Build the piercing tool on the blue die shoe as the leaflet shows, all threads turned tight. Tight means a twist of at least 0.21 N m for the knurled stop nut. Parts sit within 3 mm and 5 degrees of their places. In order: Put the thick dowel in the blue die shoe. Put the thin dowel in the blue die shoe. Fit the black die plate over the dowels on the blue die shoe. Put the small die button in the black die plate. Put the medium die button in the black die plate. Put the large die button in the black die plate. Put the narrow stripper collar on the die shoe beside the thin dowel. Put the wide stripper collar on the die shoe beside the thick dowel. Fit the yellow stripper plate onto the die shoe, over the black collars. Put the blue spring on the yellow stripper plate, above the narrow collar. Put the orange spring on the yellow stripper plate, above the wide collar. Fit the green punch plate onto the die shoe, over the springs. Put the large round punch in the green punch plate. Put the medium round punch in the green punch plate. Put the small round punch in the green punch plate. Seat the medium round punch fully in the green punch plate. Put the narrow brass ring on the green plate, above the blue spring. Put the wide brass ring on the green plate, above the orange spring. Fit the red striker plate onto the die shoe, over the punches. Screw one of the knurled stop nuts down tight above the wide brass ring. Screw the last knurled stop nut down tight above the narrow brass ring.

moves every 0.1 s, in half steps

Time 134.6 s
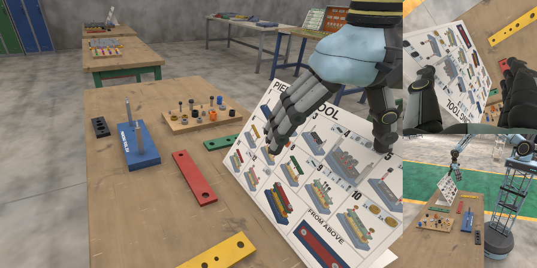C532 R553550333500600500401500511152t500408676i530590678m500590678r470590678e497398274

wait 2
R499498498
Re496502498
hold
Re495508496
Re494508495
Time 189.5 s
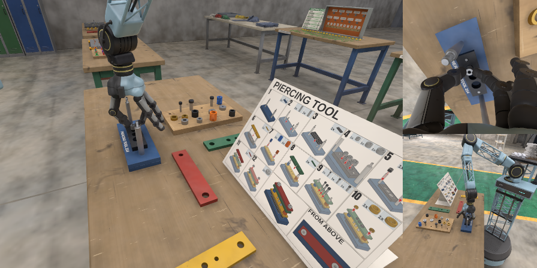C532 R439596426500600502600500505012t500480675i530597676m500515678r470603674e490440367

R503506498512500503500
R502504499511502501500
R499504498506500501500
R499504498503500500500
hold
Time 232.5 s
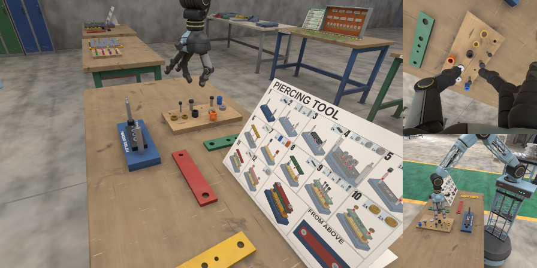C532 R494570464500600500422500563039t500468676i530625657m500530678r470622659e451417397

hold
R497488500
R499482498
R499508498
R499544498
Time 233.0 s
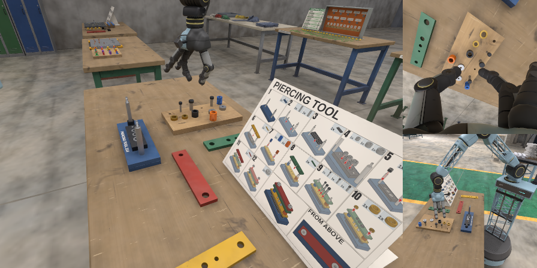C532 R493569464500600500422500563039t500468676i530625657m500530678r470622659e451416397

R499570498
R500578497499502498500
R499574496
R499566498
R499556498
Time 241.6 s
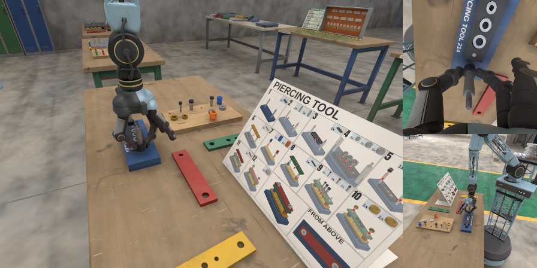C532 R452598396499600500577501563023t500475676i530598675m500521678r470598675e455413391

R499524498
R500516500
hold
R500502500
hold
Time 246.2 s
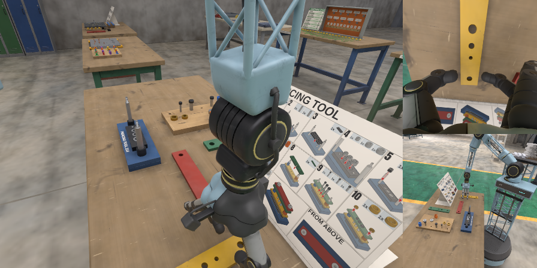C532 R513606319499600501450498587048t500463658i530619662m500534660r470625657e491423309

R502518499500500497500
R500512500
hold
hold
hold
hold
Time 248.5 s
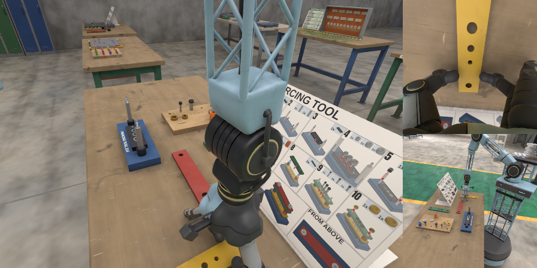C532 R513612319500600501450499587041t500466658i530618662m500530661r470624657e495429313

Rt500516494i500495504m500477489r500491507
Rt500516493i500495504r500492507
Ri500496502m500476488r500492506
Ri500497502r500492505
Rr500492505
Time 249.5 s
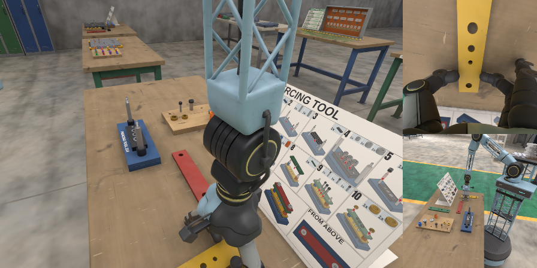C532 R512612319499600502446498584041t500466658i530605672m500530661r470603673e495428312

R476502501498478501500
R472502504498474501500i500497501r500497501
R469502512498470501500
R465502517499468498500i500497502r500497501
R464502522499466498500i500495502r500495502
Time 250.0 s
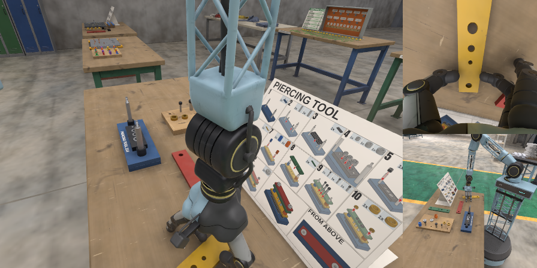C532 R504612321499600502427498568041t500466658i530602673m500530661r470600674e494428317

R464502525497466500500
R465502527497468500500t500516493i500497501r500495502
R466502528497468500500i500495502
R468504530497468500500t500513496m500487495
R466504531498470497500t500509499m500495501r500498501
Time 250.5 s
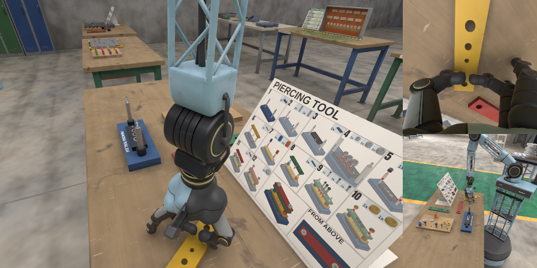C532 R495612328497600502410497544003t500481652i530597675m500507650r470596675e494427330

R474504525498476497500t500507500m500496502
R485504514t500508499m500494501
R496504501498496497500t500509498m500491499
R499504498t500510497m500490497
Rt500509497i500493503m500491497r500493503
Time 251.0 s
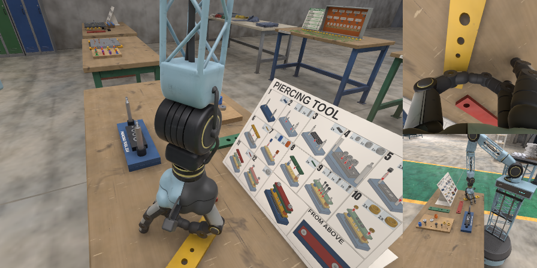C532 R492612332497600501406497534000t500487655i530596675m500505655r470596675e492427338

R500500500500500500500t500505499i500491504m500496499r500491504
Rt500501501m500500502
Rt500499501i500493503m500504503
Ri500505498r500505498
Ri500511495r500511495
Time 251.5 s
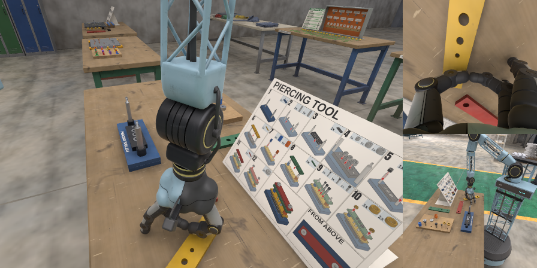C532 R491611332496600502406496534000t500487657i530591678m500509658r470591678e493426334

Ri500514493r500514493
R500492503t500497500i500513493m500504501r500513493
R498478501t500487502i500515491m500514502r500516491
R504464495499506498500t500478503i500516489m500523502r500519487
R508456491500516497500t500479501i500515489m500522501r500515488
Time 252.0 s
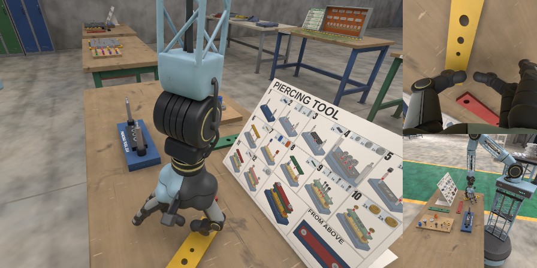C532 R492607331498600501406497535020t500478658i530613666m500521660r470615665e490422335

R519466483499522496500t500485500i500512491r500507494
R529488472498526497500t500493499m500506500r500507494
R530510474499522498500
R519526483r500505496
R508526494r500502498
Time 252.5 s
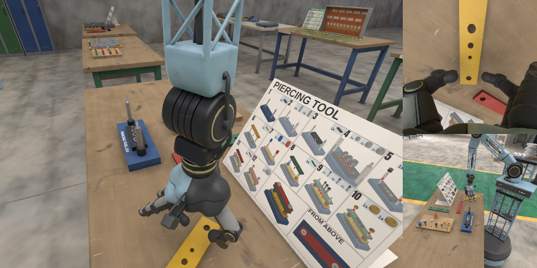C532 R498606326500600501414500552048t500463658i530625657m500534660r470624658e490421328

R500518500499500498500r500501499
R500508500
hold
hold
hold
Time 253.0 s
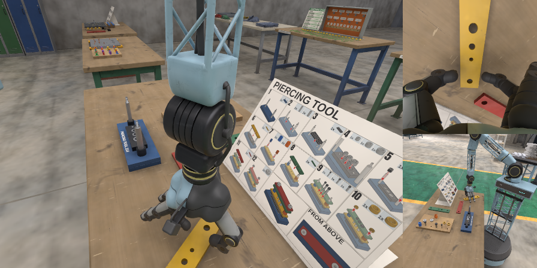C532 R498608326500600500414500552048t500463658i530625657m500534660r470625657e491423331

hold
R497510500501500502500
R494520499
R497520500501500502500
R501514502501500502500
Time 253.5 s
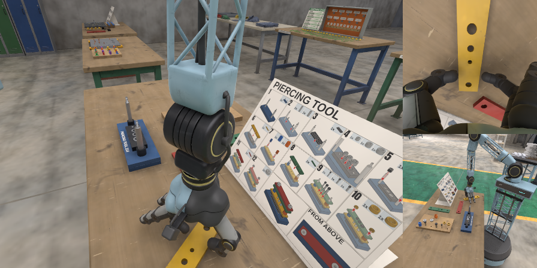C532 R498611326499600501414499552048t500463658i530625657m500534660r470625657e493427330

R500508500
hold
hold
hold
Rt500501500m500498500
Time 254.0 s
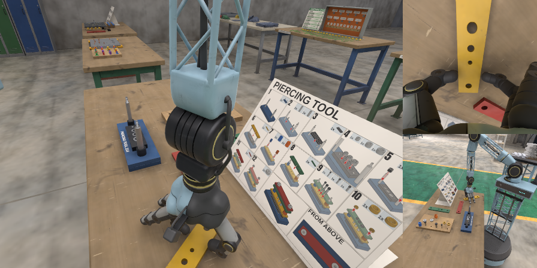C532 R498612326499600501414498552048t500463658i530625657m500534660r470625657e494428329

Rt500504500m500495500
hold
Rm500495500
Rm500495500
Rt500504499m500496499
Rt500509497i500497503m500488495r500496503
Rt500515494i500493506m500480490r500493506
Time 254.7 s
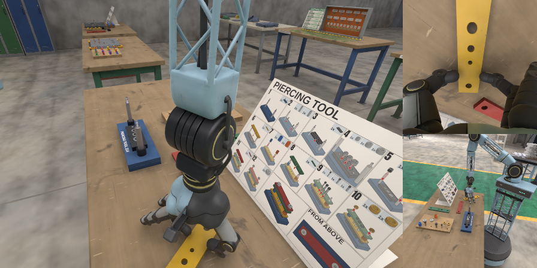C532 R498612326499600501414498552041t500466658i530624657m500530661r470624658e494428329

Rt500516493i500491508m500477488r500493506
Rt500517493i500492507m500476488r500492506
Ri500492506r500492506
Ri500492506r500492506
Ri500494504r500492505
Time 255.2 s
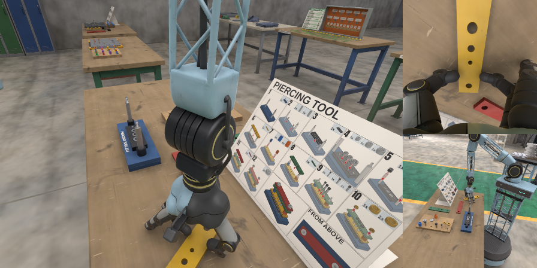C532 R498612326499600501414499552041t500466659i530612667m500530661r470612667e494428330

Ri500495503r500492505
R491500505500498500500r500492505
R485500509500496500500i500496502r500492505
R475502517500494500500i500495503
R469502522500490500500i500494503r500496502
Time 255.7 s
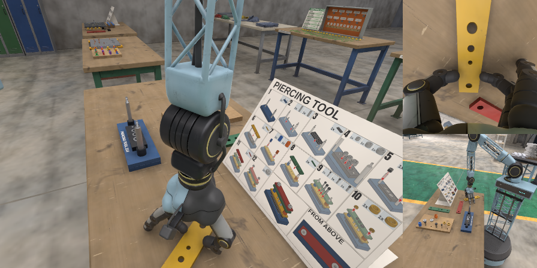C532 R495612328499600502413498549041t500466659i530605671m500530661r470603673e493427333

R462502527500488500500
R456502534499484498500i500496502r500498501
R453502541498482497500t500516493i500495502r500497501
R453504547498478497500
R458504547499476498500i500495502r500496502
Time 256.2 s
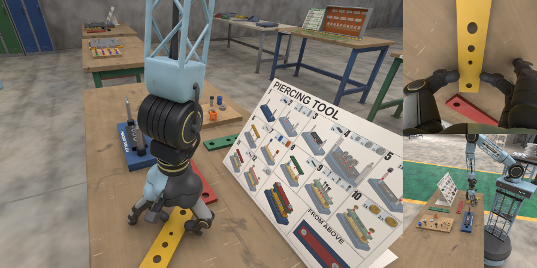C532 R483612337498600502406497534040t500467659i530600674m500530661r470600674e490428352

R461504548498476497500i500495502r500495502e467512601
R466504551498476497500e462512605
R469504552499474496500e458514603
R473504551499472496500e454514604
R478504553499474496500e451514601
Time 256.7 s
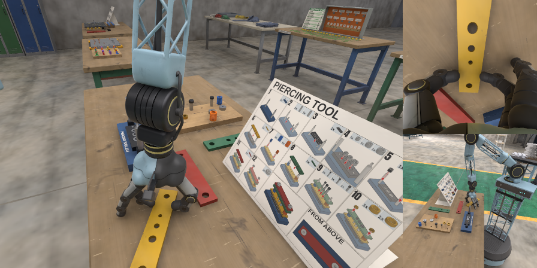C532 R475612349496600501401496510040t500467659i530596675m500531661r470596675e482429370

R480506553499474496500e449514598
R480506553499472496500e448512590
R481504550501474494500e448512583
R481506547501476494500e448512580
R485506542501478494500e451512571
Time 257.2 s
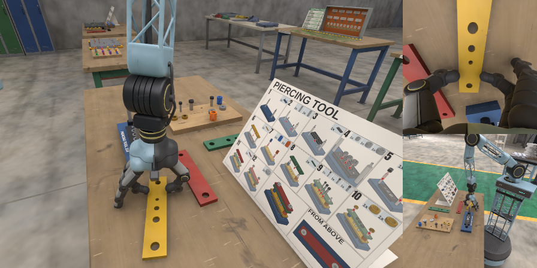C532 R469612361496600500401496485040t500467659i530597675m500531662r470597675e473430385

R487506538501482494500e454512565
R490506533501488494500
R491504527501490494500
R494500525504494495500
R496494524505500496500
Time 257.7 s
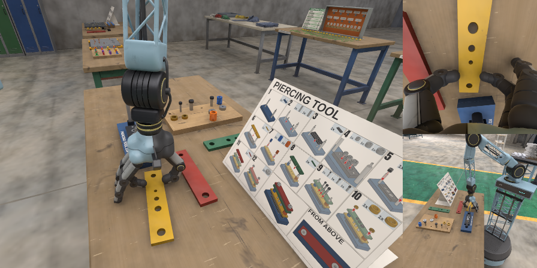C532 R466612368496600499404496473040t500467659i530597675m500531662r470598675e468429391

R497484520510502497500
R497476515514500499500
R497472512517500502500
R497468512517500502500
R497474515511500501500
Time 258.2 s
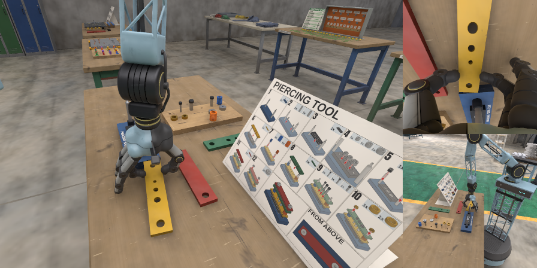C532 R465607373495599511404498473040t500467659i530595676m500530662r470595676e470424384

R495486516
R495494519
R496498518
R497502515
R497506510496500498500
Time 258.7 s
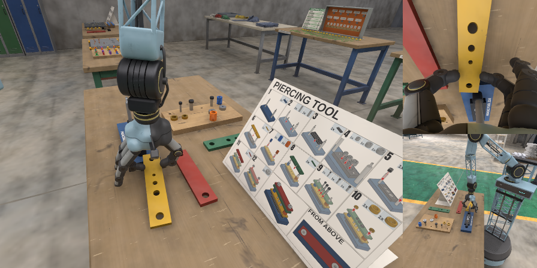C532 R464606377495599513404498473040t500467659i530595676m500530662r470595676e469422384

R499506506
R498504504496500498500
hold
hold
R498506501t500512494m500481491
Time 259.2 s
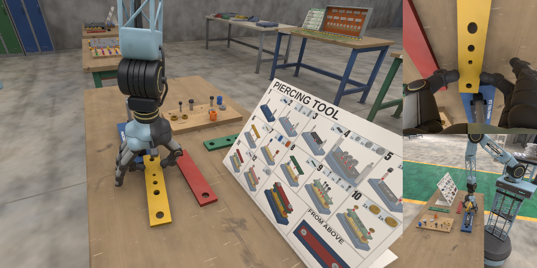C532 R464607378496599510404499473040t500467660i530595676m500530661r470595676e467423387

R500504500t500504498m500493497
R502502493t500499500m500500501
R505502484
R507502470t500498500m500501500
R509502460501500502500m500502500
